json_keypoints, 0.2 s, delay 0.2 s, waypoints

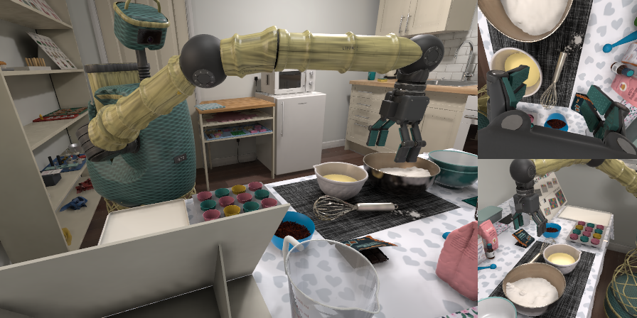R 892 148 191, -9 -2 -100, 71 -70 -5, 100. Base. Camera 963 -565 424, -59 72 -37, 79 62 -5
{"arm": {"points": [903.1, 150.5, 310.3, 849.0, 189.5, 193.9, 934.5, 105.5, 187.9]}, "base": [0.0, 0.0, 0.000]}

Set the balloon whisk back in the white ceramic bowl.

{"done": true}
